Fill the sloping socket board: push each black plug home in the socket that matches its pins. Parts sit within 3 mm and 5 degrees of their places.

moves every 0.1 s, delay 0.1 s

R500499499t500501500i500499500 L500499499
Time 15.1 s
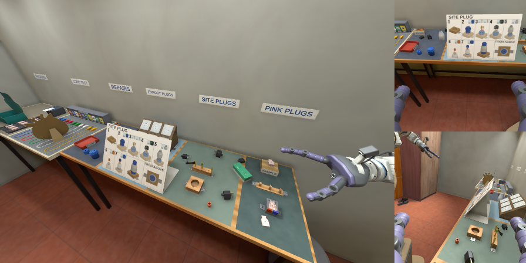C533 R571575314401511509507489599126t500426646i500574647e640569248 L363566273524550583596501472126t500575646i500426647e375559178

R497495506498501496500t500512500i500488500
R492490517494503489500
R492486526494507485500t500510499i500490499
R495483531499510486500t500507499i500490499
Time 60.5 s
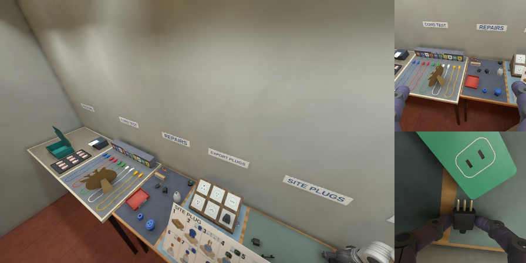C532 R652701296508598519408500539026t500483646i500525646e620601245 L362566278524550583596501472126t500575646i500426647e377548176

Rt500530483i500454473
Rt500530483
hold
R500498499
R499486499
R498472502500502500500t500528485i500458476
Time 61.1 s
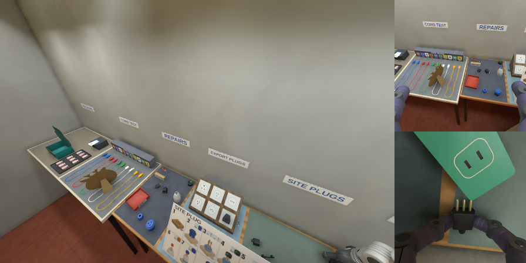C533 R651699296508598519408500539021t500484645i500522646e621601243 L362566278524550583596501472126t500575646i500426647e377548175

R490466508501510499500t500523489i500464483
R481470515502519499500t500526487i500460479e489510487
R470482519503529499500t500529484i500457475
R463494520503535498500t500530483i500455473
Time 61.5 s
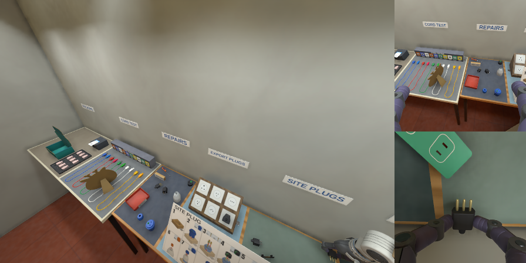C532 R645688301514597519420500560021t500484645i500522646e617604237 L362566278524550583596501472126t500575646i500426647e377548176

R458500514503538497500
R457500507503538497500
R459499500504538499500
R463498498505538502500
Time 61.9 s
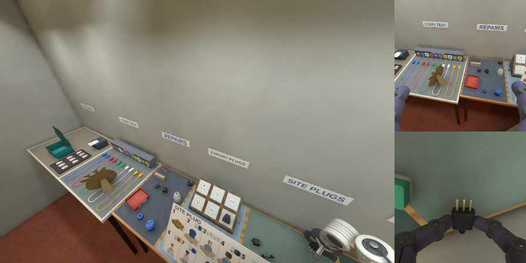C533 R630688305525596513456500590021t500484645i500522646e606612236 L362566278524550583596501472126t500575646i500426647e377548175

R471499499508536507500
R480499502511534511500
R487500504512533514500
R489500506511533515500t500528485i500458476
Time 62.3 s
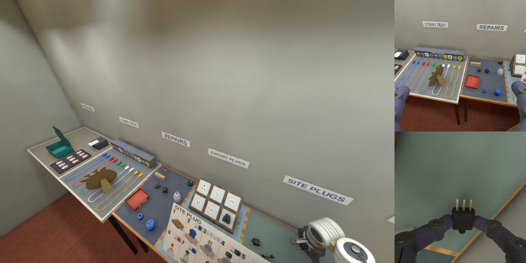C533 R618688305518597513512484598021t500484645i500522646e589618235 L362566278524550583596501472126t500575646i500426647e377548175

R485500507506534512500t500522489i500465483
R480499507499536507500t500516493i500473489
R476498508492536504500t500513495i500478492
R474499507488535502500t500515494i500475490
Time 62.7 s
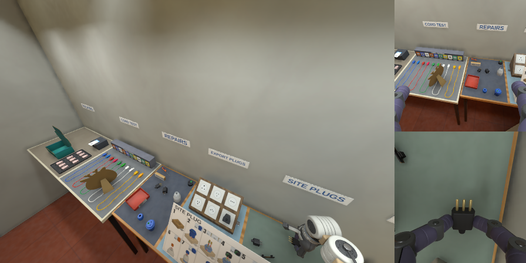C533 R610688308512599507560487579022t500484645i500522646e582620241 L362566278524550583596501472126t500575646i500426647e378548175

R473504507485532500500t500519492i500470487
R477510506484527499500t500522489i500466484
R486521504489518499500t500525487i500462480
R495529501495507500500t500528485i500459477
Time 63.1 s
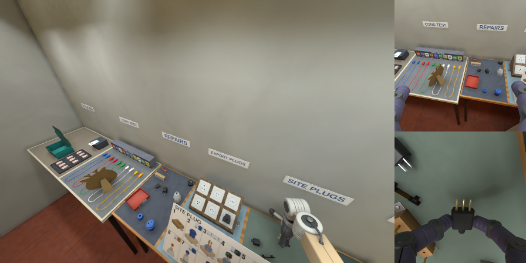C533 R601692310511598483586500552021t500484645i500522646e583618255 L362566278524550583596500472126t500575646i500426647e378548175

R499527499t500531483i500455473
R500517499
R501508499501500500500
Rt500528485i500458476
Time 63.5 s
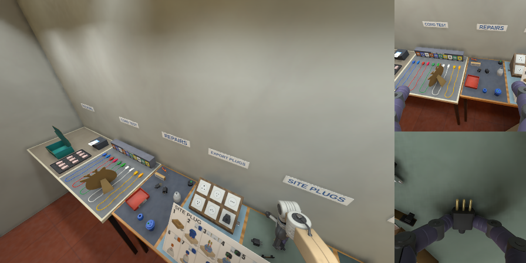C533 R600701310511598481586501551021t500484645i500522646e583617260 L362566278524550583596501472126t500575646i500426647e378548175

Rt500523488i500465482
Rt500526486i500461478
Rt500521490i500467485
R500500499t500508497i500488496
R500500499501500501500t500499500i500501500
R500498499507500504500t500497500i500503500
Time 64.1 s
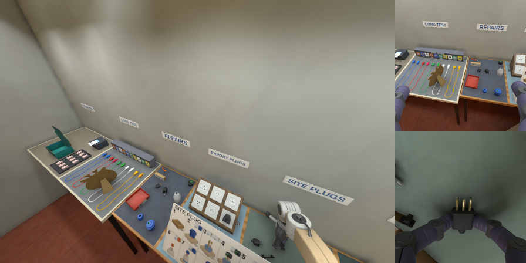C533 R600701310511598482586500551022t500484645i500522646e583617259 L362566278524550583596501472126t500575646i500426647e378548175

R501497498514500508500t500495500i500504500
R503496496520500512500t500486500i500510500
R505496496525500515500t500488500i500507500
R506497495527500515500t500493500i500503500
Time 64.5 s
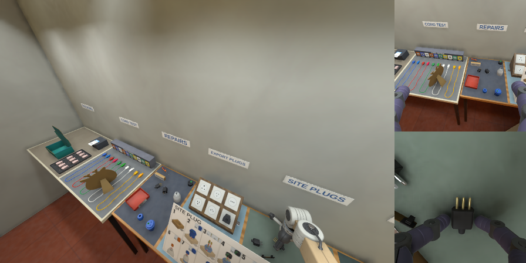C533 R600700310497600503586501551040t500473646i500530646e574620249 L362566278524550583596501472126t500575646i500426647e378548175

R506500493526500515500e474498508
R505503492526500515500e494497517
R504505493527500516500
R502505495526501516500
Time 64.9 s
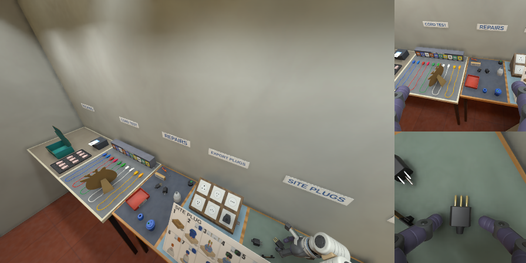C533 R601700309477589539586500551045t500469646i500531646e570619254 L363566278524550583596500472126t500575646i500426647e378548175

R503504497525501515500
R504503499521500512500
R504502499515500509500
R501501499508500505500
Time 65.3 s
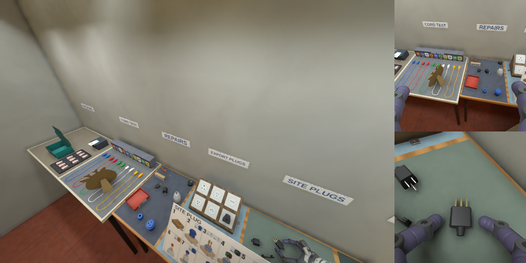C533 R602701309462566565586500551045t500469646i500531646e591617250 L362566278524550583596501472126t500575646i500426647e377548175

hold
hold
R500499499
hold
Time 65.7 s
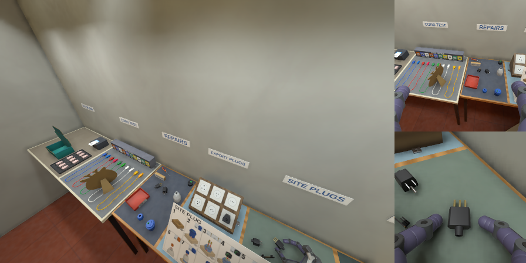C533 R602701309461562568586500550045t500469646i500531646e593617249 L362566278524550583596501472126t500575646i500426647e377548175

hold
R499501501t500504500i500496500
R497501503
Rt500504500i500496500
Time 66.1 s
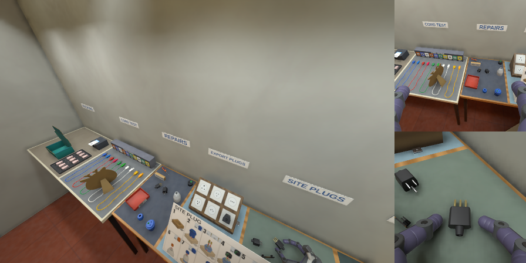C533 R601701309460562568586500551043t500470646i500530646e593617249 L362566278524550583596501472126t500575646i500426647e377548175

R499501501t500504500i500496500
Rt500504500i500496500
Ri500496500
Rt500504500i500496500
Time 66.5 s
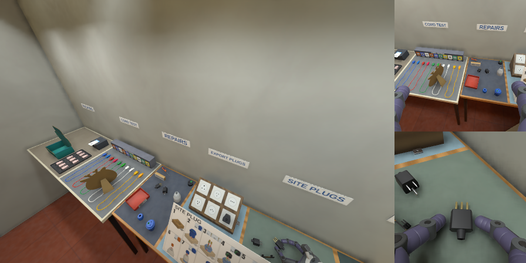C532 R601701310460562568586500551034t500474646i500525646e593617250 L362566278524550583596501472126t500575646i500426647e378548176

Rt500504500i500496500
Rt500504500i500496500
Rt500502500i500496500
Rt500499500i500496500
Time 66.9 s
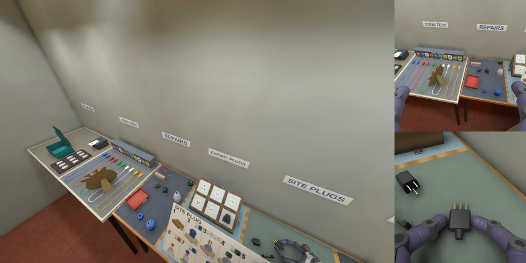C532 R601701310460562568586500551029t500475646i500521646e593617250 L362566278524550583596501472126t500575646i500426647e378548176

Ri500496500
Ri500495500
Ri500499500
Rt500513496i500483493
R500501500500500500500t500526490i500467482
Rt500535483i500458471
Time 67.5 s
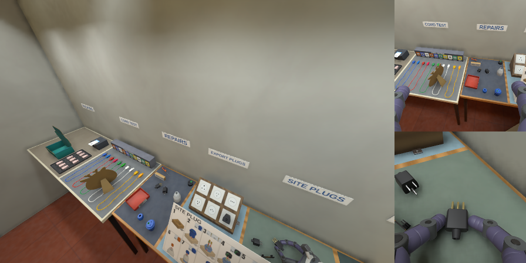C532 R601701310460562568586500551024t500475646i500515646e593617250 L362566278524550583596501472126t500575646i500426647e378548176

Ri500459473
Ri500458473
Re491502506
R502501500e482503514
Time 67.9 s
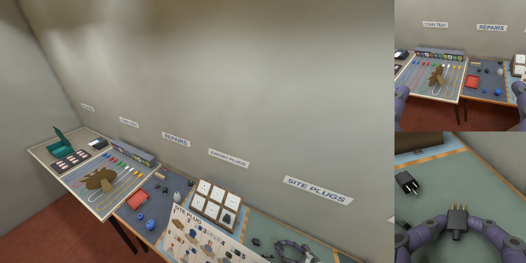C532 R601701310460562568586500551021t500477645i500515645e592617250 L362566278524550583596501472126t500575646i500426647e378548176

Re478502520
Re480499523
Re483497524
R500501500e486495523
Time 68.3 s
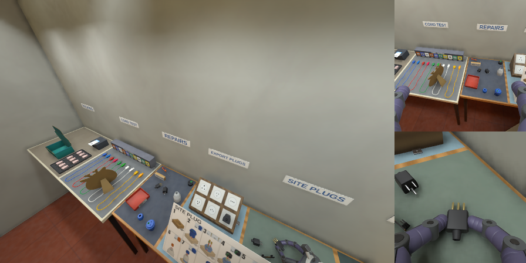C533 R601701310460561568586500551021t500477645i500515645e585617259 L362566278524550583596500472126t500575646i500426647e378548175

Re489494523
R500501499e492494520
Re495494518
Re499494515
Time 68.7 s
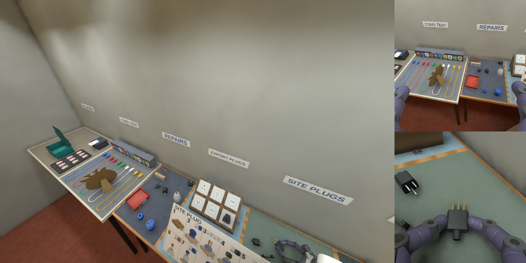C533 R601701310460561568586500550021t500477645i500516645e582615265 L362566278524550583596501472126t500575646i500426647e378548175

Re502494513
Re505494510
R500498499t500523491i500468483e505495509
R501487498t500507498i500490497
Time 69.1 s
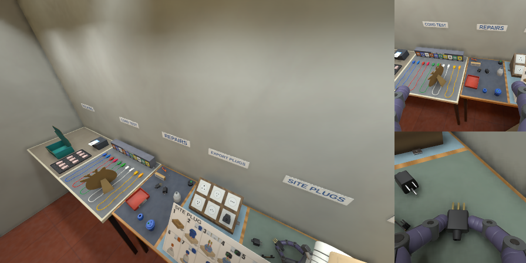C533 R601701309460561568586500550021t500477645i500516645e583612272 L362566278524550583596501472126t500575646i500426647e378548175

R503475496t500499500i500501500
R507467488t500497500i500503500
R511465481t500495500i500506500
R512472480t500481501i500523500
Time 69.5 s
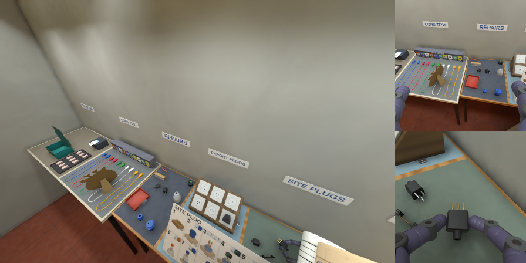C533 R603690305461562568586500550029t500474645i500519646e576611276 L362566278524550583596501472126t500575646i500426647e378548175

R510480484t500484500i500521500
R506491491t500492500i500514500
hold
hold
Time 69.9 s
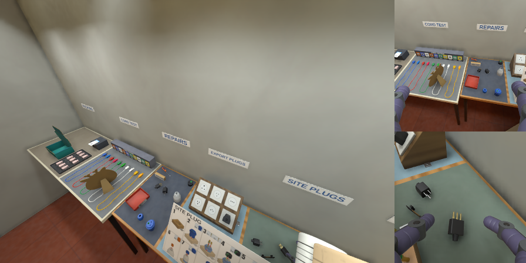C533 R606685301460562568586500551062t500460646i500539646e575611275 L362566278524550583596501472126t500575646i500426647e377548175

hold
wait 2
R501499499
hold
hold
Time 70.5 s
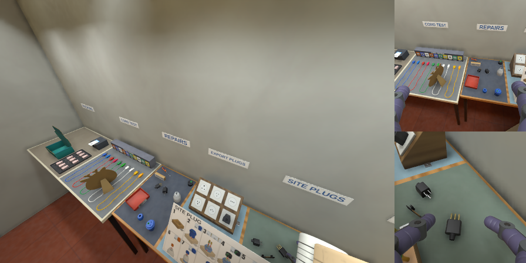C533 R606685301460562568586500551062t500460646i500539646e576611275 L362566278524550583596501472126t500575646i500426647e378548175

R503499498499500500500t500501500i500499500
R510493491493503498500t500505500i500495500
R519485483486506496500
R529478477479509493500t500505500i500495500
R536474474475510491500t500508499i500487498
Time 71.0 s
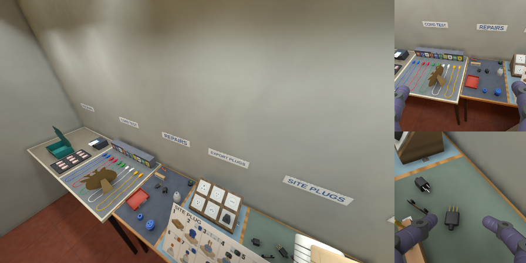C533 R611681296466572560589503545054t500464646i500535647e570612273 L362566278524550583596501472126t500575646i500426647e377548175

R540472473474512490500t500501500i500498500
R542472474474514488500i500502500
R544473475474515486500i500505501
R545476478477515485500
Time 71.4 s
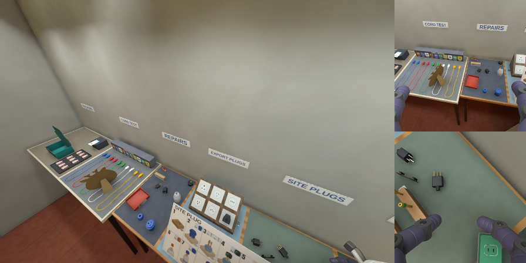C533 R628671285488594532596503528048t500467646i500531646e570619255 L362566278524550583596501472126t500575646i500426647e378548175

R549480484480516482500
R549485493486516479500
R541491509495517474500
R527496526505516472500
